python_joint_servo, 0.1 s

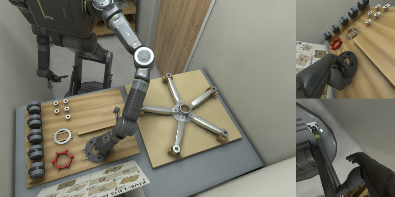R joints -21 5 -3 57 6 -66 60, -41 -210 489, -65 53 -54, 3 -69 -72, 96, tips 15 -12 123, 21 106 124, 4 106 125, -12 107 122, -28 104 102. L joints 70 51 -91 57 124 -53 -72, 532 371 855, -3 5 -100, -49 87 5, 25, tips 14 -25 124, 23 -65 126, 5 -65 125, -10 -40 60, -21 -39 55. Torso joints 364. Base. Camera 812 533 1776, -55 -1 -84, -19 98 11
right.servo_j([-0.367, 0.080, -0.052, 0.994, 0.109, -1.144, 1.053])
right.gripper.move(0.096)
right.move_thumb(0.015, -0.012, 0.123)
right.move_index(0.021, 0.106, 0.124)
right.move_middle(0.004, 0.106, 0.125)
right.move_ring(-0.012, 0.107, 0.122)
right.move_little(-0.028, 0.104, 0.102)
left.servo_j([1.219, 0.897, -1.597, 0.990, 2.156, -0.922, -1.260])
left.gripper.move(0.025)
left.move_thumb(0.014, -0.025, 0.124)
left.move_index(0.023, -0.065, 0.126)
left.move_middle(0.005, -0.065, 0.125)
left.move_ring(-0.010, -0.040, 0.060)
left.move_little(-0.021, -0.039, 0.055)
torso.move(0.364)
base.move(0.000, 0.000, 0.000)

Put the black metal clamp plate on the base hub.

right.servo_j([-0.367, 0.080, -0.052, 0.992, 0.110, -1.142, 1.052])
right.move_ring(-0.013, 0.107, 0.122)
left.servo_j([1.273, 0.983, -1.604, 1.111, 2.111, -0.915, -1.142])
left.gripper.move(0.010)
left.move_thumb(0.019, -0.061, 0.109)
left.move_index(0.020, -0.043, 0.118)
left.move_middle(0.005, -0.048, 0.117)
left.move_ring(-0.010, -0.040, 0.058)
left.move_little(-0.020, -0.040, 0.053)
